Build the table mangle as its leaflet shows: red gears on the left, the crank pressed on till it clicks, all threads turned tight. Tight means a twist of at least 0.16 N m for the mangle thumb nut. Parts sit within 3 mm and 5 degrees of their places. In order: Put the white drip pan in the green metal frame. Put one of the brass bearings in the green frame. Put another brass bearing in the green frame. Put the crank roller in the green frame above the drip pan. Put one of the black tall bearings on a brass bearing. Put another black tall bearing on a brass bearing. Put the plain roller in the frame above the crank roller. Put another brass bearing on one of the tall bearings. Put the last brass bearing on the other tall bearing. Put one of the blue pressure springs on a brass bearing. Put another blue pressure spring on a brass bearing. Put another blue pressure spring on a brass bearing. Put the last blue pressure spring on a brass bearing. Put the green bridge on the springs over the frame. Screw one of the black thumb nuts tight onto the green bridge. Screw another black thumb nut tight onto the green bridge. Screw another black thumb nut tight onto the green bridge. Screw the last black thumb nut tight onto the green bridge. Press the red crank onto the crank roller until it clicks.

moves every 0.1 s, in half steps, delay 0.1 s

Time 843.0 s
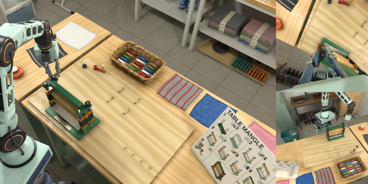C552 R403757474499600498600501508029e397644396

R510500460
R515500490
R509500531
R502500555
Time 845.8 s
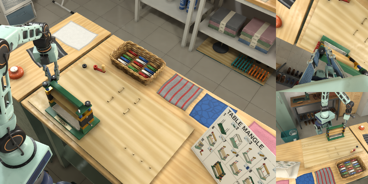C552 R404757471500600498600501504026e396644396

R503500502501526498500
hold
hold
R502500501500514500500
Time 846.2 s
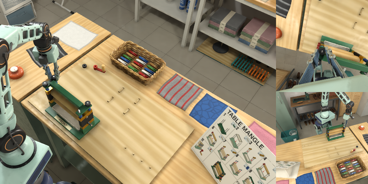C552 R404757471499600499599501487026e396644396

R502500501500526500500
R502500501500530500500
R502498501500526500500
R502498501501516498500
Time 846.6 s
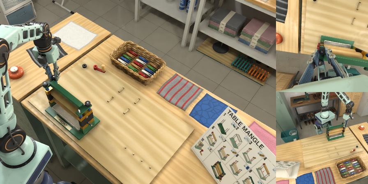C552 R404757471499600499596501472026e396644396

hold
R503498499500502500500
hold
hold
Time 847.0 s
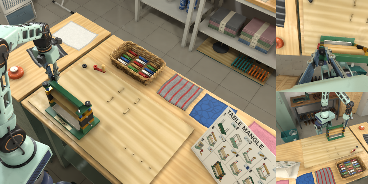C552 R404757471499600499594501465025e396644396

R502498501500512500500
R502498501500522500500
R501498498501528498500
R501498498499526497504
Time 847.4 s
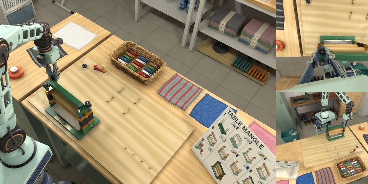C552 R404757472499600499589501455025e395644396

R499500497498518499500
hold
hold
hold
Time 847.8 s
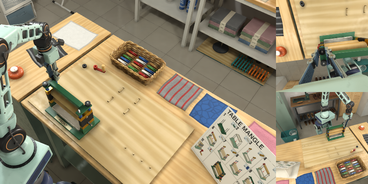C552 R404757472500600499585500447025e395644396

hold
R503500499
R503500499500502500514
hold
R502500501
hold
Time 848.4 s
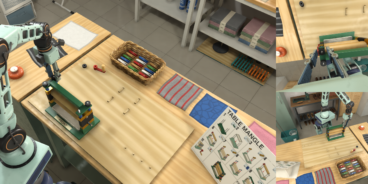C552 R405757471500600499584500446039e395644396

hold
hold
R500484500
R499470502
R501470505500496500500
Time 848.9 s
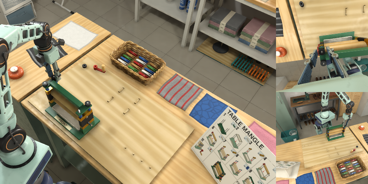C552 R405756472500600499584499446039e395644396

R505480515500492500504
R514498539500484500500e530510527
R522514557500476500500
R529530576500468500500
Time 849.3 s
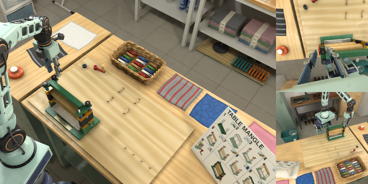C552 R406752476500600499588500452043e397644397

R532540587500462500500
R533546590502462501500
R533548590502462501500
R532550587503462499500
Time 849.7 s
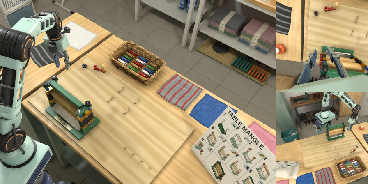C552 R413761496499600498598501480043e412656419

R531552589503462499500
R532556587503464499500
R531558584503464499500
R531560581503464499500
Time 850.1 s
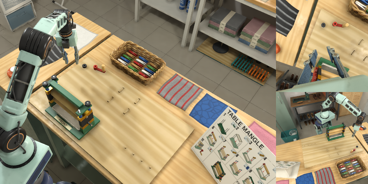C552 R419771512499600498600501504043e418668431

R529564580503466499500
R525562571503470499500
R521558559501474498500
R514554543501480498500
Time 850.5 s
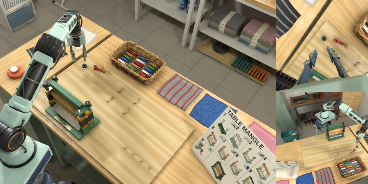C552 R426787530498600498595502531043e421692449

R509548531503486499500
R506534517
R504522509503498499500
R501512503
